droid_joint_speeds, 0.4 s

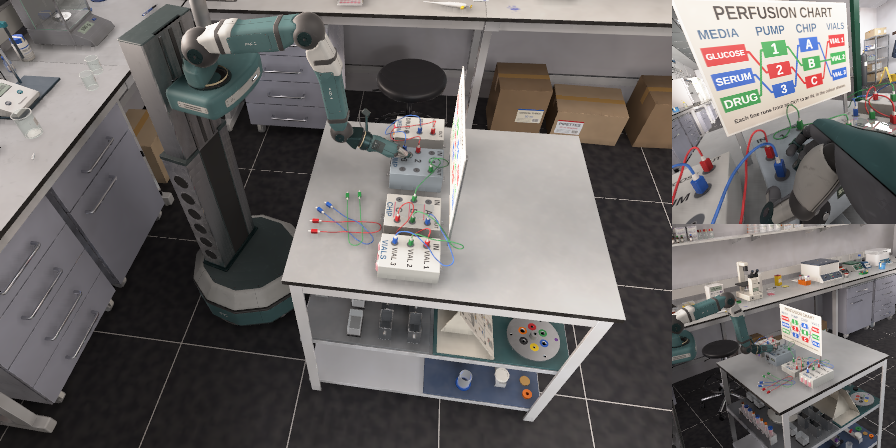R joints -15 73 100 -60 64, 662 198 80, 47 68 -56, 85 -51 9, 32, tips 16 14 110, 15 78 110, 6 43 74. Torso joints 822. Base. Camera 1009 -1028 1173, -30 58 -76, 91 41 -5

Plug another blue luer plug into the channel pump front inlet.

[0.08, -0.23, 0.34, -0.10, -0.04, 0.53, 0.001, -0.004, 0.001, 0.000, 0.000, 0.000, 0.000, 0.000, 0.000, 0.000, 0.000, 0.000, 0.000]
